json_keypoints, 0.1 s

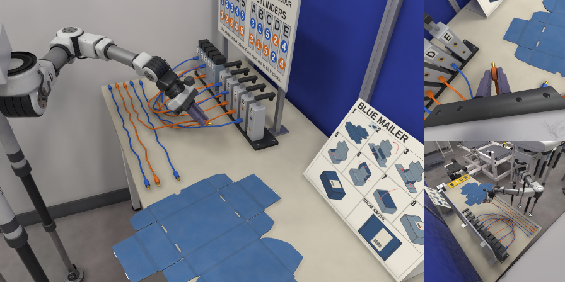R 745 -40 142, 54 -44 -72, -63 -78 0, 14. Base. Camera 447 -968 847, 26 73 -63, 94 -33 0
{"arm": {"points": [679.4, 12.1, 227.9, 755.5, -26.9, 142.0, 733.9, -53.8, 142.0]}, "base": [0.0, 0.0, 0.000]}

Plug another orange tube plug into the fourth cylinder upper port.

{"arm": {"points": [709.3, 21.0, 231.1, 787.6, -10.3, 145.1, 777.6, -28.1, 145.0]}, "base": [0.2, 0.0, 0.000]}
